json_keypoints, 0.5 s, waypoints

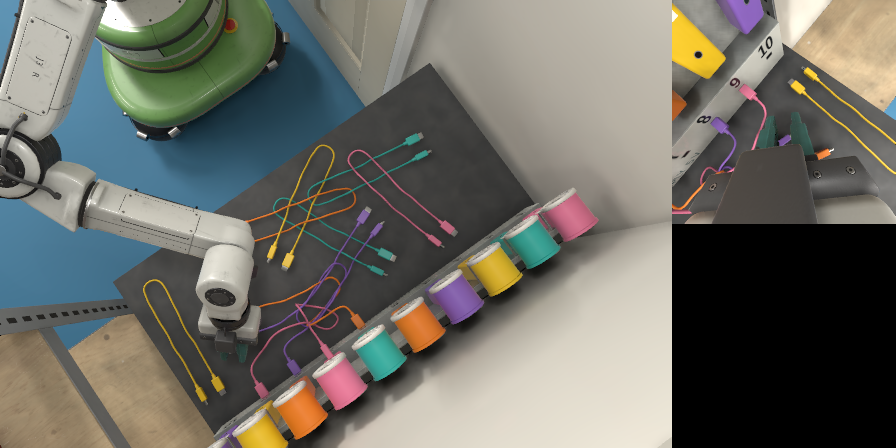R 875 -267 69, 43 -39 -81, -67 -75 0, 21. Base. Camera 877 -49 1124, -8 6 -100, 58 81 0
{"arm": {"points": [823.4, -219.5, 166.4, 889.0, -251.1, 68.8, 861.5, -281.9, 69.0]}, "base": [0.0, 0.0, 0.000]}

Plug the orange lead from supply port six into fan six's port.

{"arm": {"points": [827.2, -197.7, 164.2, 864.7, -255.9, 64.0, 825.0, -267.1, 64.2]}, "base": [0.2, 0.0, 0.000]}
